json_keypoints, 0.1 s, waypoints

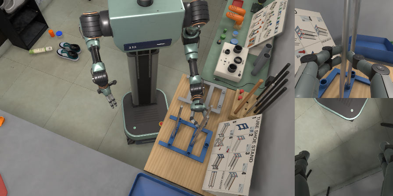R 133 -262 58, 0 1 -100, 87 49 1, 126, tips 0 -75 146, 12 74 147, -12 74 147. L 449 239 172, 99 -17 1, -17 -99 1, 6, tips 0 12 145, 12 -10 146, -12 -11 146. Base. Camera 858 -111 1334, -47 7 -88, 15 99 0
{"right": {"points": [133.2, -262.4, 178.0, 69.9, -297.7, 57.6, 197.0, -225.6, 58.4], "thumb": [0.0, -74.9, 145.6], "index": [11.5, 73.7, 146.7], "middle": [-11.5, 73.7, 146.7]}, "left": {"points": [330.3, 259.7, 171.2, 446.4, 226.8, 172.1, 450.7, 252.0, 171.8], "thumb": [0.0, 12.3, 144.9], "index": [11.5, -10.1, 146.3], "middle": [-11.5, -10.5, 145.8]}, "base": [0.0, 0.0, 0.000]}

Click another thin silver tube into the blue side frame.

{"right": {"points": [131.7, -261.7, 178.1, 70.2, -297.8, 57.1, 196.6, -224.5, 59.1], "index": [11.5, 73.6, 146.8], "middle": [-11.5, 73.6, 146.8]}, "left": {"points": [329.4, 259.6, 160.1, 446.1, 229.8, 159.9, 449.4, 249.5, 159.9], "thumb": [0.0, -10.9, 132.9], "index": [11.5, 11.7, 135.4], "middle": [-11.5, 8.2, 136.1]}, "base": [1.1, 0.1, -0.001]}
